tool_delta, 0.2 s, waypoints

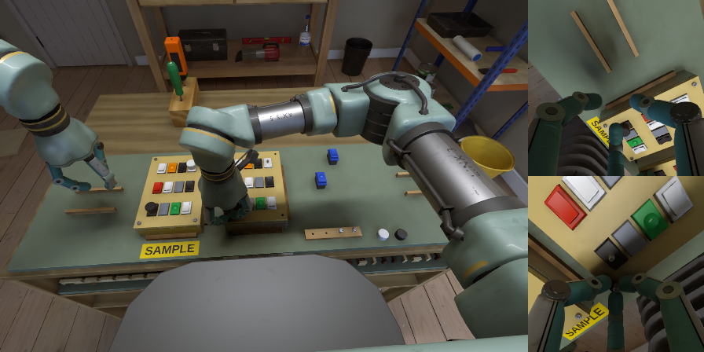R -79 499 277, 0 100 -1, 36 -1 -93, 10, tips 0 -15 144, 11 6 143, -11 6 143. L -350 429 322, 0 100 0, -6 0 100, 37, tips 0 27 146, 23 -14 147, -23 -14 147. Base. Head -4 52. Camera 577, 0 79 61, 100 0 0

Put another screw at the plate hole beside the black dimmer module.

R500500497500500500513t500494503i507505504m493505504 L500500500500500500499t500500500i499500500m500500500 B500500500
